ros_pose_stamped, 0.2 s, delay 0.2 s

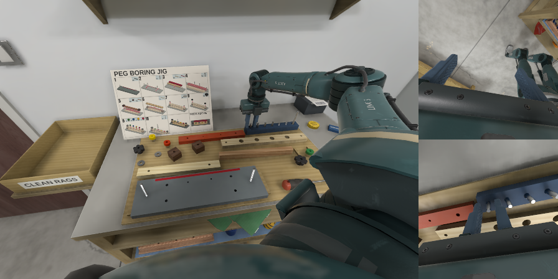R 469 -552 59, -1 -1 -100, -45 -89 1, 24. L 271 513 289, 0 0 -100, 0 -100 0, 110. Base. Head -36 42. Camera 97 -49 501, 60 -44 -67, -59 -81 0
right_pose: {position: {x: 0.4685, y: -0.5525, z: 0.0586}, orientation: {x: 0.973, y: -0.232, z: -0.004, w: 0.004}}
right_gripper: {position: 0.0245}
left_pose: {position: {x: 0.2711, y: 0.5135, z: 0.2888}, orientation: {x: -1.000, y: 0.000, z: 0.000, w: 0.000}}
left_gripper: {position: 0.1100}
base: {forward: 0.0000, left: 0.0000, turn_left: 0.000}
head: {pan: -0.626, tilt: 0.731}

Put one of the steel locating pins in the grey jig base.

right_pose: {position: {x: 0.4686, y: -0.5524, z: 0.0587}, orientation: {x: 0.973, y: -0.232, z: -0.003, w: 0.004}}
right_gripper: {position: 0.0020}
left_pose: {position: {x: 0.2711, y: 0.5136, z: 0.2888}, orientation: {x: -1.000, y: 0.000, z: 0.000, w: 0.000}}
base: {forward: -0.0002, left: -0.0001, turn_left: 0.000}
